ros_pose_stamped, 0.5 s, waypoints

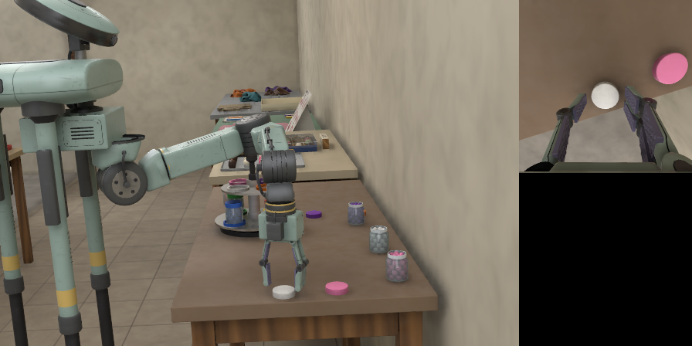R 613 -252 36, 0 0 -100, 94 -35 0, 62. Base. Camera 609 -1578 539, -3 98 -20, 100 2 -5
pose: {position: {x: 0.6132, y: -0.2517, z: 0.0359}, orientation: {x: -0.821, y: -0.571, z: 0.002, w: 0.001}}
gripper: {position: 0.0618}
base: {forward: 0.0000, left: 0.0000, turn_left: 0.000}

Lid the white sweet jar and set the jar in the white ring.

pose: {position: {x: 0.6137, y: -0.2522, z: 0.0200}, orientation: {x: -0.822, y: -0.570, z: 0.002, w: 0.000}}
base: {forward: 0.0000, left: 0.0001, turn_left: 0.000}
